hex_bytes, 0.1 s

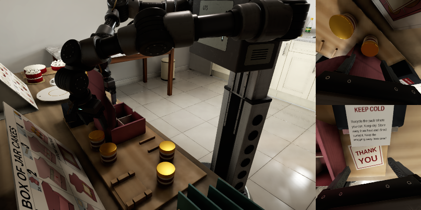R -251 457 916, 0 100 0, -74 0 67, 110. L -226 415 640, 14 94 31, -92 0 39, 73. Base. Camera 528, 1 46 89, 100 -1 0

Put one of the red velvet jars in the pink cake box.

800800800800800800000800800800800800800550800800800
